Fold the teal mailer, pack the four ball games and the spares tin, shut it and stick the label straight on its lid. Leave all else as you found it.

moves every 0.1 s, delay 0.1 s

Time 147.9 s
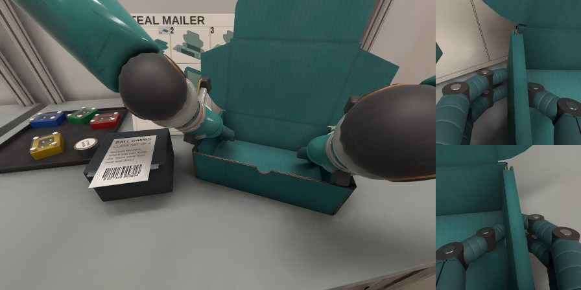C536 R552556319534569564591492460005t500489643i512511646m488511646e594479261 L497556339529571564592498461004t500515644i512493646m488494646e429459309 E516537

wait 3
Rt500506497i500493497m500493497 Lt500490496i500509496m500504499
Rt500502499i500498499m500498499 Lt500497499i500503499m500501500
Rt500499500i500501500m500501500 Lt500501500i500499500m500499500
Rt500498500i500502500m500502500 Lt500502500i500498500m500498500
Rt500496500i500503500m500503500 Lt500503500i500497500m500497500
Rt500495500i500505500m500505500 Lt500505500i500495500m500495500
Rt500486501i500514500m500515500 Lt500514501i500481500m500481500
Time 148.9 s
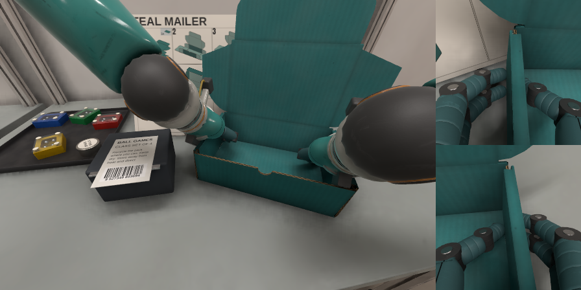C536 R552556319534569564591492460011t500486644i512514646m488514646e594479261 L498556339529571564592498461010t500518644i512490646m488490646e430459309 E516537

Rt500488502i500512500m500517500 Lt500522501i500475500m500476500
Rt500490501m500515500 Lt500527501i500473500m500473500
Rm500504500 Lt500518500i500480500m500479500
Rt500498500m500498500 Lt500507500
hold
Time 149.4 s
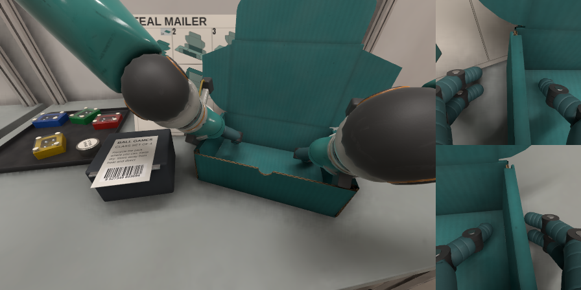C536 R552556319534569564591492460039t500473645i512527646m488530646e594479261 L498556339529571564592498461069t500546645i512460647m488460647e430459309 E516537

R500495499
R499476496 L500500500
R498457493501498500500 L500493500
R501452492499494499500 L500472500e497476498
R506458492498489497500 L499454499e493459495
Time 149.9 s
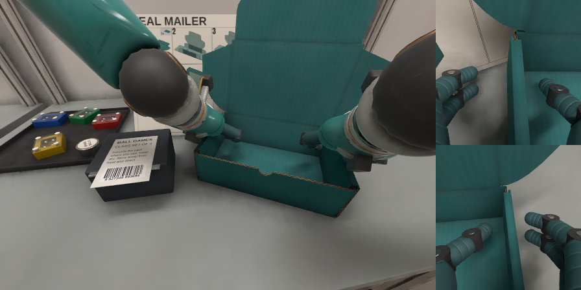C536 R552544316533569565592492462038t500472645i512527646m488527646e597473260 L497553339529571564592498461071t500545646i512457647m488456647e429458309 E516537

R510468494497486496500 L493448498499502501500e485452490
R512478495496484496500 L483454497497504503500e469460487
R512482496496482496500 L467471494494509505500e448477483
R512484496497482495500 L453489491492513507500e436491479
R513482497497483495500 L446497491492515508500e436495474
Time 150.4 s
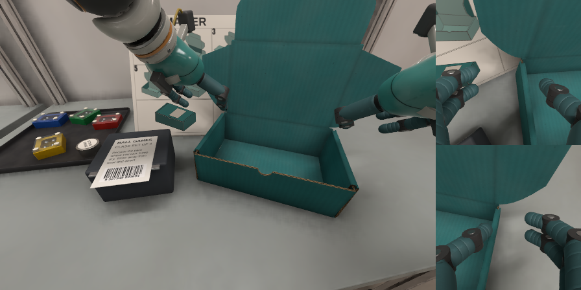C536 R557529314519570568598483490038t500472645i512527646m488527646e608456250 L487532337531576557588500452071t500545646i512457647m488456647e415439303 E516537

R513484497496483496500 L446500492491516508500e445496471
R513484497496482496500e514475472 L449500497491517508500e459488471
R512484497497483496500e511476473 L452501502492516508500e477480476
R510486498498486497500 L461502508494514507500e494478486
R507490500498488497500 L469504512495512505500e499486493
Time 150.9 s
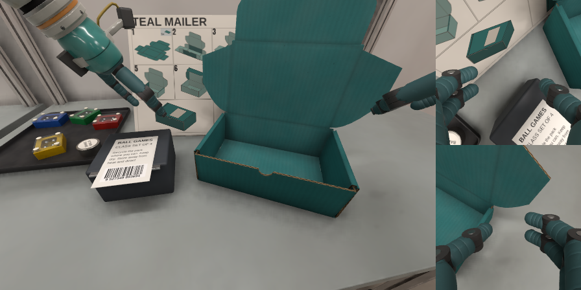C536 R564520312503573568594475522038t500472645i512527646m488527646e616443236 L460532335533588536571502429071t500545646i512457647m488456647e390433289 E516537

R506491501497489497500 L471503515496511505500e494499495
R506489501498489497500 L470501519497511506500e486512494
R505490501498488497500 L468504521496512506500e484522497
R505488502497487497500 L466504524496513506500e487524499
R505489503496485496500 L463506528495516507500
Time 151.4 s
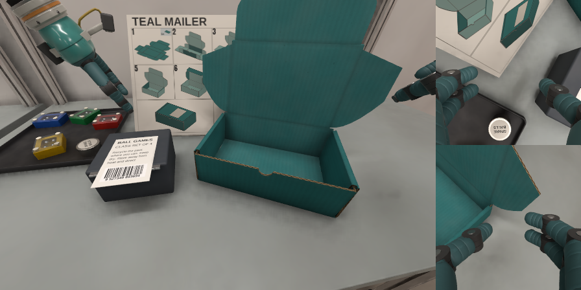C536 R566515312493576564586471543038t500472645i512527646m488527646e618436228 L443533345530593523554503416071t500545646i512457647m488456647e385435285 E516537

R505486506497483496500 L460503533496517507500
R504488507497482496500 L458506534495518507500
R502487508497482495500 L459511532496517507500
R501487509497482495500 L469525524497512505500
R501487510497482495500e494493506 L480535516498508504500
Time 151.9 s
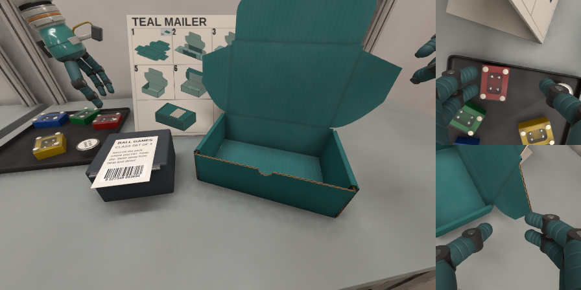C536 R568508315481581555565469569038t500472645i512527646m488527646e616428225 L422538361523597506527500404071t500545646i512457647m488456647e387447291 E516537

R500487510497482495500 L490524508
R499489508497484496500 L497507503
R499492504498490498500
hold
R500501500
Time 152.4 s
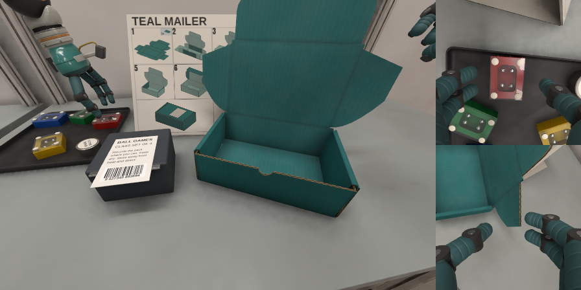C536 R568502319473585545544469584038t500472645i512527646m488527646e615428228 L418546364521598504522499402071t500545646i512457647m488456647e391455296 E516537

hold
L500502500t500495500i500505500m500505500
L500510500501500500500
L499518501501501500500t500495500i500505500m500505500
L499520501t500495500i500505500m500505500
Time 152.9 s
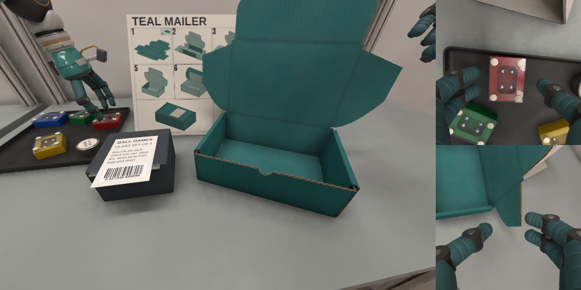C536 R568502319473585545544469584038t500472645i512527646m488527646e615428229 L418549364520598505522500402064t500541646i512460647m488460647e391456296 E516537

R500500500 L499517500t500495500i500505500m500505500
L500509500t500495500i500505500m500505500
Lt500495500i500505500m500505500
L500500500t500495500i500505500m500505500
Lt500495500i500505500m500505500
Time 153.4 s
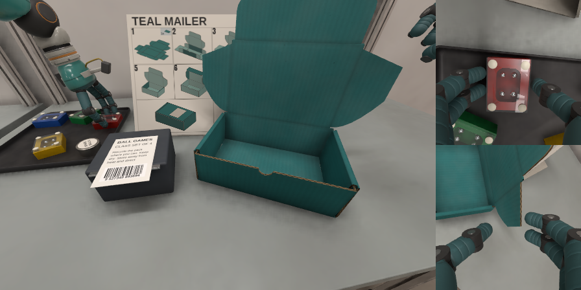C536 R568502319473585545544469584038t500472645i512527646m488527646e615428228 L418554364521598505521500402050t500535646i512467647m488466647e392460297 E516537

Lt500495500i500505500m500505500
Lt500497500i500502500m500502500
L500500500t500492498i500506499m500505499
Lt500487497i500509498m500509498
L500495500t500486496i500511497m500510497
L500474500t500486496i500512497m500511497e497481497
L502454499500499500500
L511449492500497500500i500511498m500511498
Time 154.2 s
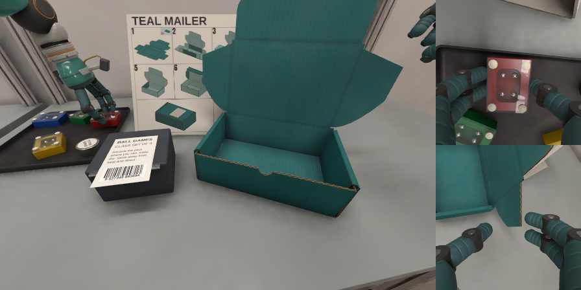C536 R568502319473585545544469584038t500472645i512527646m488527646e615428228 L418550364520598505521500402045t500531645i512469646m488469646e392457296 E516537

L520458483500494501500
L532474475500491501500
L540487469499488500500e498476491
L544494467499486500500e503479495
L545494467500486500500e507480498
